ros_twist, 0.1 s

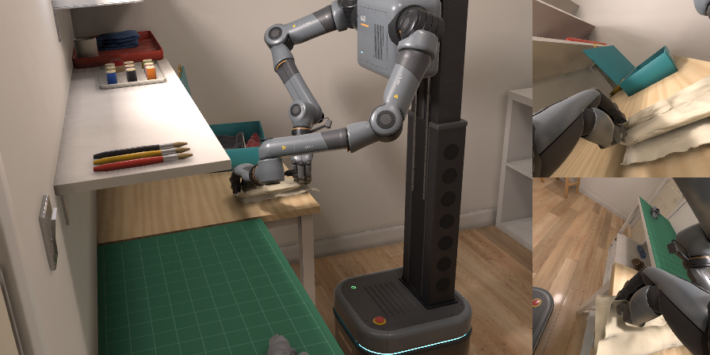R 380 37 821, -5 -14 -99, 41 90 -15, 0, tips 14 47 120, 24 55 124, 6 58 125, -13 51 121. L 593 43 822, 16 -46 -87, -30 82 -49, 0, tips 17 -46 121, 24 -56 124, 6 -54 124, -13 -51 121. Base. Camera 957 1779 1581, -23 -90 -38, -96 27 -6

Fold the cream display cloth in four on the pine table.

right_twist: {linear: {x: 0.002, y: 0.010, z: 0.016}, angular: {x: -0.41, y: 0.16, z: 0.04}}
right_gripper: {position: 0.000}
right_thumb: {thumb_x: 0.000, thumb_y: 0.000, thumb_z: 0.000}
right_index: {index_x: 0.000, index_y: 0.000, index_z: 0.000}
right_middle: {middle_x: 0.000, middle_y: 0.000, middle_z: 0.000}
right_ring: {ring_x: 0.000, ring_y: 0.000, ring_z: 0.000}
left_twist: {linear: {x: 0.005, y: 0.012, z: 0.007}, angular: {x: -0.44, y: -0.10, z: -0.05}}
left_gripper: {position: 0.000}
left_thumb: {thumb_x: 0.000, thumb_y: 0.000, thumb_z: 0.000}
left_index: {index_x: 0.000, index_y: 0.000, index_z: 0.000}
left_middle: {middle_x: 0.000, middle_y: 0.000, middle_z: 0.000}
left_ring: {ring_x: 0.000, ring_y: 0.000, ring_z: 0.000}
cmd_vel: {linear: {x: 0.000, y: 0.000}, angular: {z: 0.00}}
